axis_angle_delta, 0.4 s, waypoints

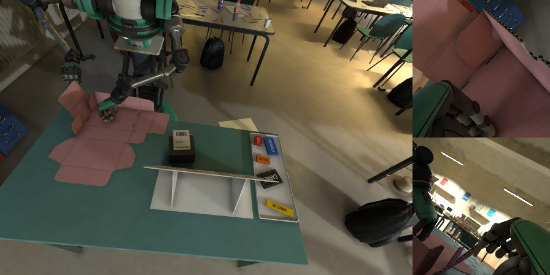R 440 -195 883, 70 33 -63, 57 26 78, 61, tips 15 11 124, 21 86 125, 4 88 125, -13 88 122, -28 90 109. L 564 -1 797, 17 0 -99, 0 100 0, 0, tips 11 -44 119, 23 -45 123, 3 -51 126, -12 -51 122, -28 -53 109. Base. Camera 1220 448 1557, -62 6 -78, -7 99 13

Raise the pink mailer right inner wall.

right position: -1.9 -0.8 0.0; rotation: -0.61 0.18 0.77 1.6; gripper: 5.3; thumb: 0.0 0.2 0.0; index: 0.0 -0.6 0.0; middle: 0.0 -0.8 0.0; ring: 0.0 -0.7 0.0; little: 0.0 -0.7 0.0
left position: 0.5 1.9 2.7; rotation: -0.34 -0.04 0.94 3.3; thumb: -0.1 0.2 0.0; index: 0.1 -0.8 0.4; middle: 0.0 0.1 0.0; ring: 0.0 -0.1 0.0
base: 0.0 0.0 0.0
